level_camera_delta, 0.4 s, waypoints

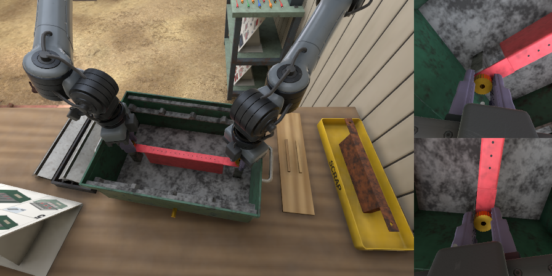R -223 511 289, 0 100 0, 11 0 -99, 24. L 81 512 235, -1 100 0, -61 0 79, 24. Base. Camera 640, -1 86 51, 100 1 0

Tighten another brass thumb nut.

R499500500500597500477 L502500502499597499476 B500500500
